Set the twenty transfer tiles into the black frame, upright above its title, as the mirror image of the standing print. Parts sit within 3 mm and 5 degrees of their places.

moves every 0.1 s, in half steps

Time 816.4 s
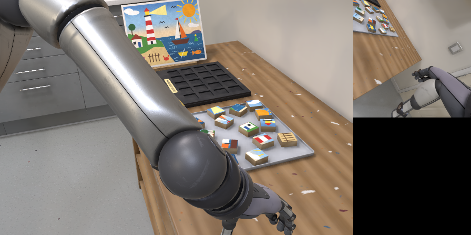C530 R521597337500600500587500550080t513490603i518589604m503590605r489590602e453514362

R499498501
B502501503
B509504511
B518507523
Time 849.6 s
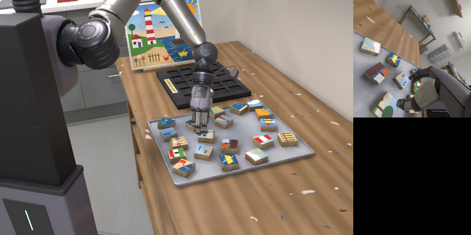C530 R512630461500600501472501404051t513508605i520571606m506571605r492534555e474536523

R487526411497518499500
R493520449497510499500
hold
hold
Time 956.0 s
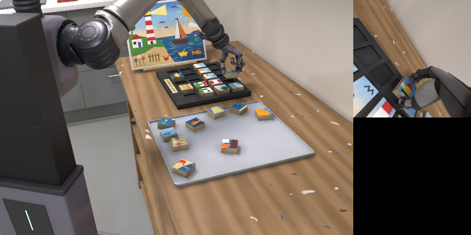C530 R544632562494599488596509528039t513513605i520565605m505565606r492536547e488538515

R497522499t500512498i500494499
R496534498t501513498
R497534499t501514498i500493499
R497524499t501515498m500493499
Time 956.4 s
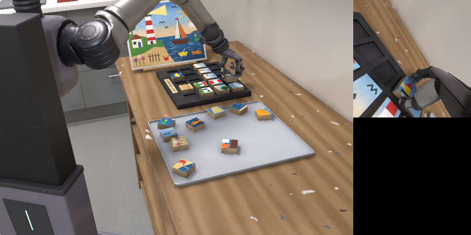C530 R544637562494599488596509528039t512513605i520565605m505565605r492536547e488541517

R498514501
R499506503502500499500
R502502506505500497500
R501504504513500494500
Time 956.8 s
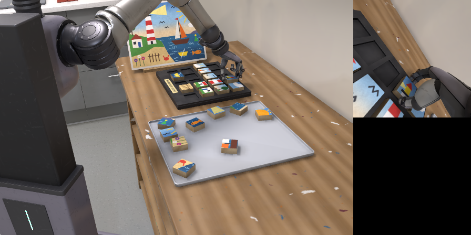C530 R544638563495599489596508528039t512513605i520564605m505565606r492536547e488542518

R498508497521498489500t501513498m500494498
R496508493523498488500t501513498i499495499
Rt501513498m500496499
hold
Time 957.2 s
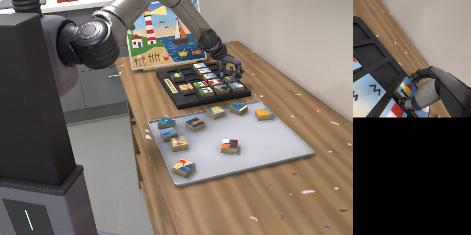C530 R544640563500600500596500529039t513512605i520564605m505564605r492536547e481542523

Rt501516497i500494499m500495499
Rt501518497i500493499m500494498
Rm500493498
Rt501514498i499495499m500495499
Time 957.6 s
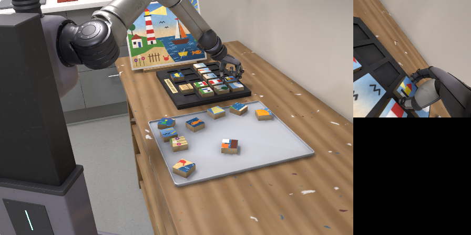C530 R544640563500600500596500529039t513512605i520564605m506564605r492536547e480542523

R499498498t500505500i500498500m500498500
R498498497t500499500i500501500m500501500
R496494498t500498500i500502500m500502500
R496488498t500497500i500503500m500503500
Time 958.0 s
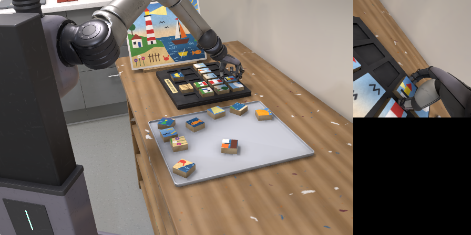C530 R544640562500600500596500529043t513510605i520566605m506566605r492536547e480542523

R496474498
R497458495m500502500e508464476
R497452481500494500500t500500499i500501500m500502500r500500501
R499450458500488500500t500501500r500499504
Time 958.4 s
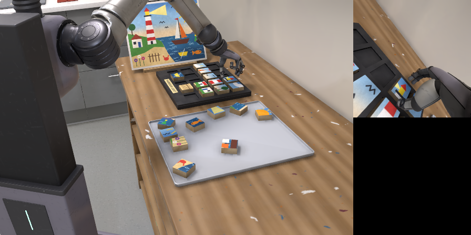C530 R543634561500600500595500531047t513509604i520568605m506569605r492536548e480538521

R500458416500474500500i500501500
R500468379500462500500r500499505
R500480345500452500500r500499504
R499488329500448500500r500499503
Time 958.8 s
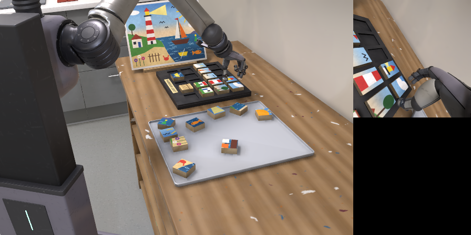C530 R544629542500600500587500550047t513509605i520568605m506569605r492534554e475531519

R500500328500446500500r500500502
R500510338500448500500r500500501
R500520369500458500500
R498526406500470500500
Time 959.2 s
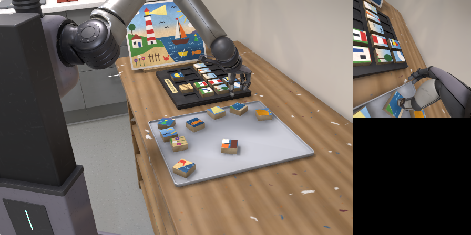C530 R545631517500600500570500571047t513509605i520568605m506569605r492534555e482532516

R497520447
R496512476500492500500
R497504492
hold
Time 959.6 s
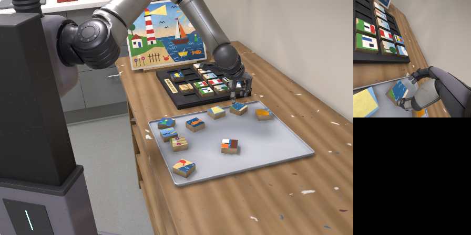C530 R544634512500600500566500575047t513509605i520568605m506569605r492534555e487534513

hold
hold
hold
hold
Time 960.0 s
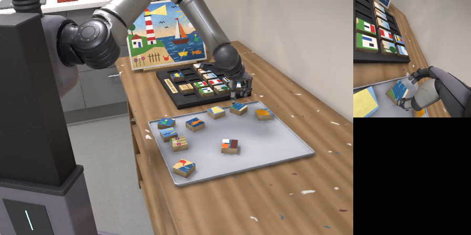C530 R544634512500600500566500575047t513509605i520568605m506569605r492534555e487534513

R498498501
hold
hold
R498516501t500498500i500503500m500502500
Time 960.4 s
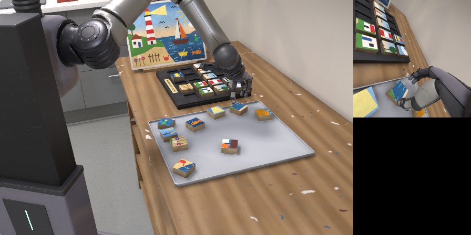C530 R544634512500600500566500575047t513509605i520568605m506569605r492534555e487534513

R498532501
R498542501
R498540501
R497530499
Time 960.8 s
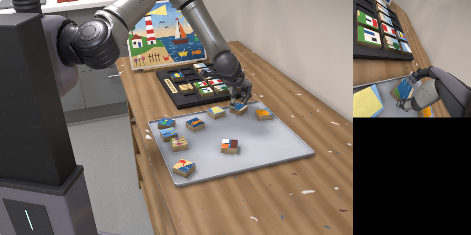C530 R544640513500600500566500575050t513508605i520571605m506571605r492534555e489538514

R497520499
hold
hold
hold
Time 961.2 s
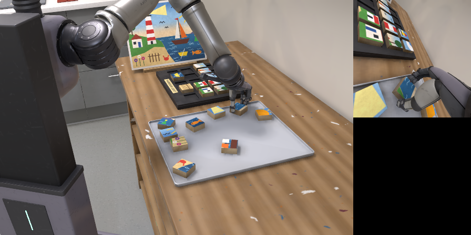C530 R544642512500600500566500575050t513508605i520571605m506571605r492534555e490540514

hold
R497500499t500504500i500495500m500496500
Rt500505500m500495500
Ri500495500m500495500
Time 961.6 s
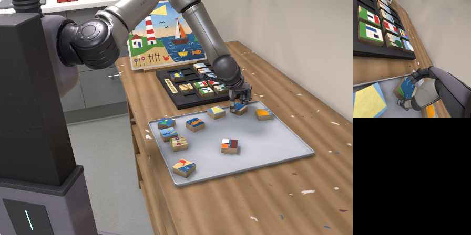C530 R544642512500600500566500575043t513511605i520567605m506567605r492534555e490540514

Rt500504500i500496500m500496500
R500496500t500508499i499496500m499496499
R500488500t502525494i499489498m499489497r500500498
R500472500t504539486i498481496m499482494
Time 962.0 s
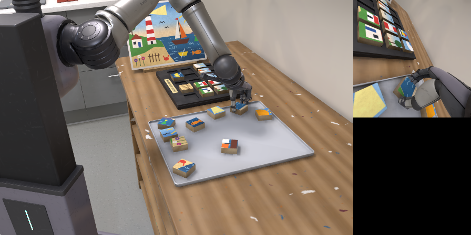C530 R545641512500600500566500575039t513514604i520565605m505565605r492534554e490540514

R497456502t503536487i498482496r500500497
R488444515498492501500t502532489
R477438534497482499500t502526493i499485497m500486496r500500498
R456444572494462499500t501519496i500489498m500489497r500500498
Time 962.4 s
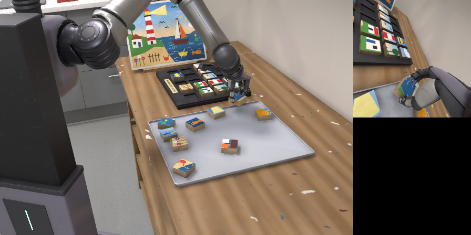C530 R543634515500600500564500577038t513515604i520565605m505565605r492534552e486534514

R437454605492446498500t501514497i500491499m500492498r500500498
R420470633492432498500t500510499i499493500m500494499r500500498
R409482650491424497500t500508499i499495500m500495499r500500498
R405494655491418497500t500507499i499496499m500496499r500501498
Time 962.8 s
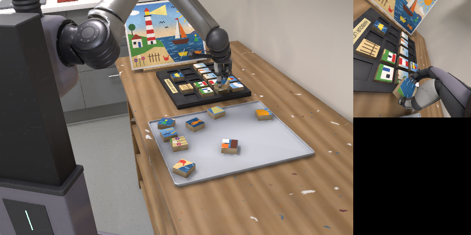C530 R531628537503600495529504596040t512512605i520565606m505565605r492534549e475530519

R403500656491418494500
R404506650493420493500t501512498i500495499m500495499
R411510642494426494500t501517497i500492499m500492498r500501500
R427514612497440495500t502523495i499489498m500489497
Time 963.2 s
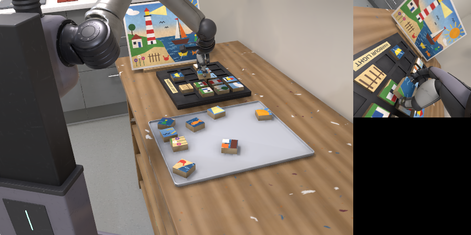C530 R516630561509599493486509599039t512513604i520565605m506565605r492535548e466534526

R447516580498456497500t502523495r499501499
R467512545t502522495
R484506523499488498500t502520496i499490499m499490498
Rt501519497m499491498
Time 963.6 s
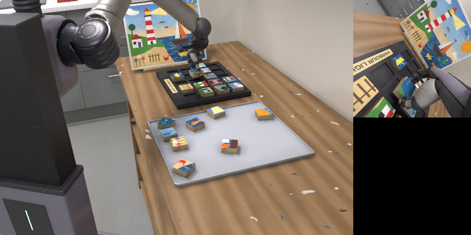C530 R511632569511599493471510595039t513513604i520565605m505565605r491536547e463538529

Rt501517497i499491499
R499498498502500499500t501515498i499492499m500492499
Rt501513498i500494499m500494499
Rt501511498
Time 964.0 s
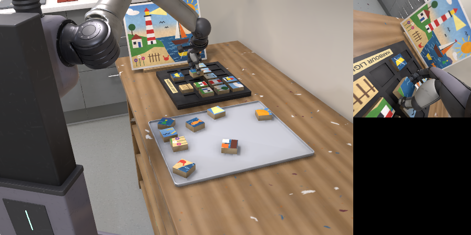C530 R511632569512599494471510595039t512513604i520565605m505565606r491536547e463538529

Rt501510499i500495500m500495499
R498506497
R497522495502502499500t501513498i499494499
R497534495m500494498
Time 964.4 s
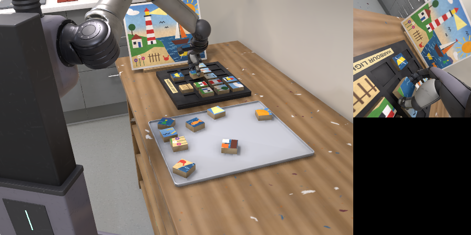C530 R511633569512599494471509595040t513512605i520565606m505565606r491536547e463539529

R496534498t500512499i499495499
R497526499t501513498i500494499
R496514501t501515498i500493499
R493506500t501516497m500493498
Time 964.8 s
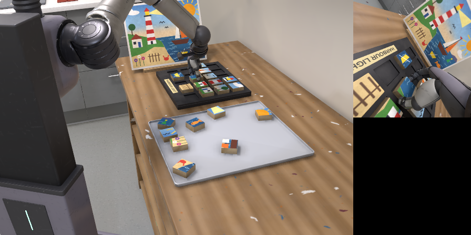C530 R511638568512599494472509596039t513513605i520564605m506565605r491536547e465541530

R489502502501500502500i499493499
R493502500505500508500
R501506497512500518500
R507508496512502523500t501514498
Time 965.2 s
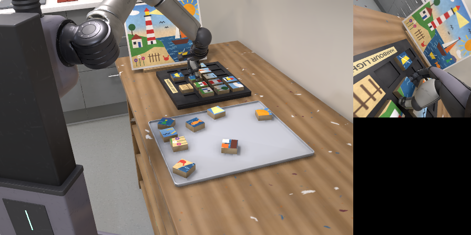C530 R510639569506600498472504596039t512513604i520564605m506565605r491536547e467542530

hold
R502502499505500508500
hold
hold
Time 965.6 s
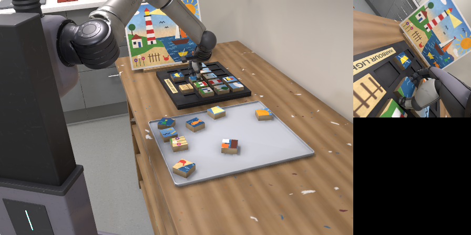C530 R511640569501600501472499596039t512513604i520564605m506565605r491536547e471543528

hold
Rt501515498
hold
R496500498
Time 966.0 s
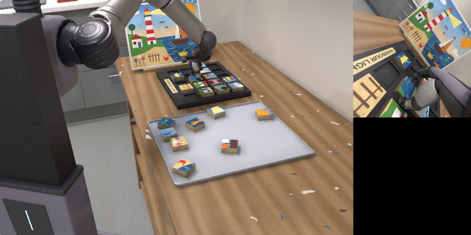C530 R511640568501600501472499596039t512513605i520564605m506565605r491536547e471544528

hold
hold
hold
R498500497t501508499i500496499m500497499
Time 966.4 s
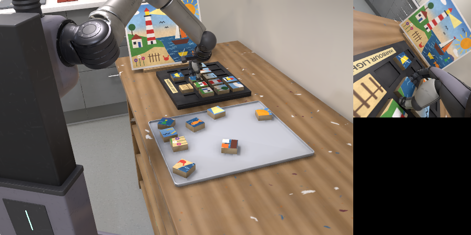C530 R511640568501600501472499596039t512513604i520564605m506565605r491536547e471543528

R499498496t501500500i501500500m500499500
R499494496t500498500i500501500m500501500
R501488497t500497500i500503500m500502500
R499474498t500497500m500503500
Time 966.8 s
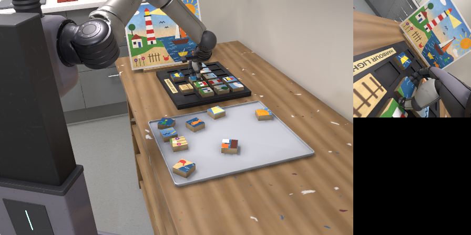C530 R511639568501600501472499596043t513511605i520566605m506567605r491536547e471543528

R499460496
R497450481497504499500
R494448458492508498500t500499500i500501500r500499502
R488452419485516495500t500501500r500499504
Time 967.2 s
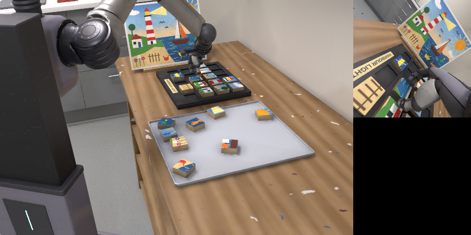C530 R511632564501600499474502597047t512508605i520568605m506568605r491535548e469538527

R485460381478524495500r500499504
R483472349475530495500r501499505
R484482332475534497500r501499504
R487490322476536499500r500499504
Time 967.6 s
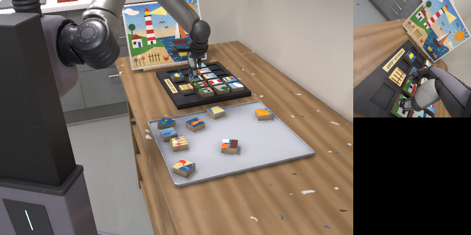C530 R509628540502599485491515598047t512509605i520569605m506568605r492534554e462528523

R492494319477538501500
R505496318481538500500r500500501
R518496319487536502500
R531498320491534501500
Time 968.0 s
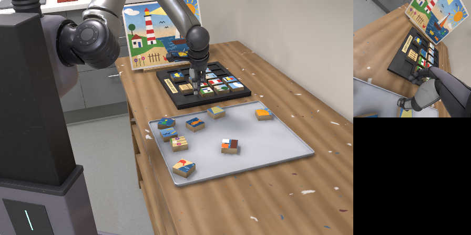C530 R509627515499597477509523597047t512509605i520569605m506568605r492534555e465524519

R540498319497534502500
R539500317500532500500
R532500317504532499500
R514502317508530497500
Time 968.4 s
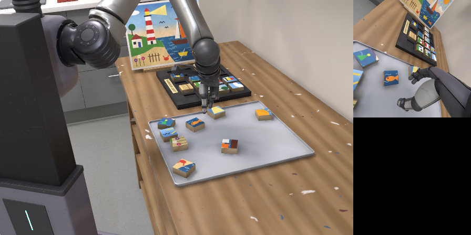C530 R516627482493597478528523593047t512509605i520569605m506568605r492534555e482524509

R495502317511530495500
R469506320515530493500
R443508327518530491500
R416514342520532490500
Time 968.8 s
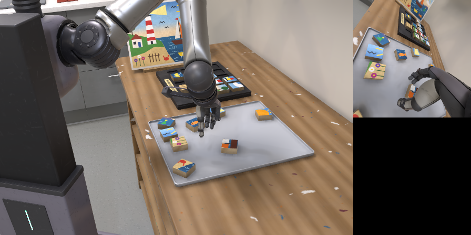C530 R512628453494599489544513589047t512509605i520569605m506568605r492534555e499529490

R402520363521532489500
R409528400517526489500
R429532431513520491500
R457524463
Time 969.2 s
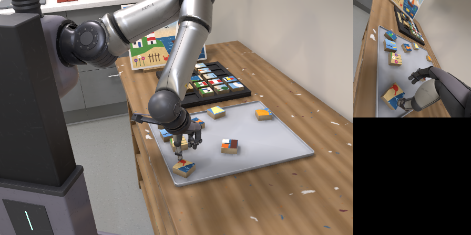C530 R499632437499600500557501582047t512509605i520569605m506568605r492534555e510540469

hold
hold
hold
R498500501
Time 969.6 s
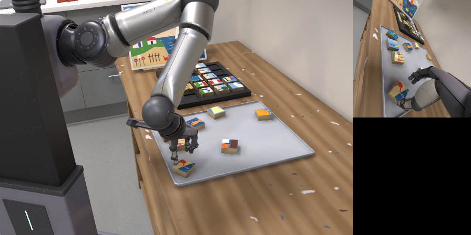C530 R497633436500600500558500581047t512509605i520569605m506568605r492534555e511543466

hold
R498510501t500498500i500502500m500503500
R499526503
R502538503499502498500e504514476
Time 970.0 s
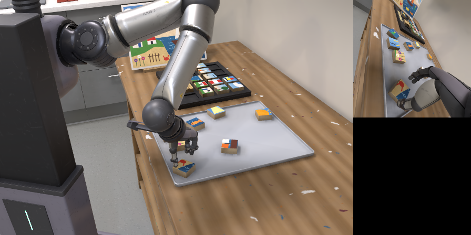C530 R497636436500600500558500581050t512508605i520570605m506571605r492534555e511544465

R502540503
R499534503
R498524501500500500500
R498514501
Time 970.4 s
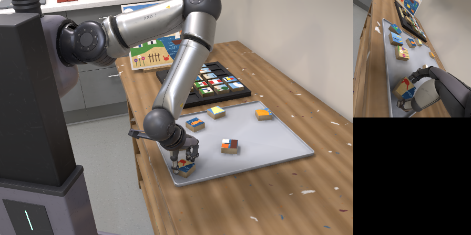C530 R497641436500600500559500581050t512508605i520571605m506571605r492534555e512547461

hold
hold
hold
hold
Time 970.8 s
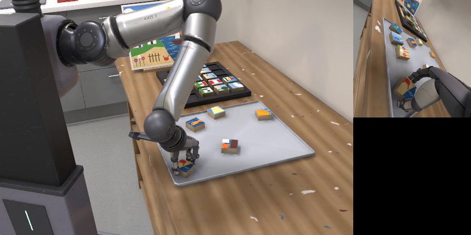C530 R497642436500600500559500581050t512508605i520571605m506571605r492534555e512547461

hold
hold
R499498503
hold
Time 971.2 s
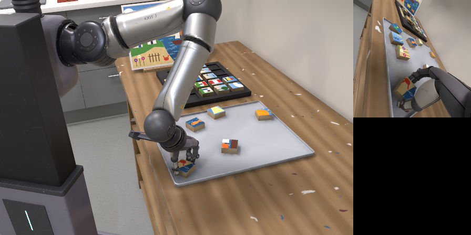C530 R497642436500600500559500581050t512508605i520571605m506571605r492534555e512547461

hold
hold
R499500503t500505500i499495500m500495500
R499502503
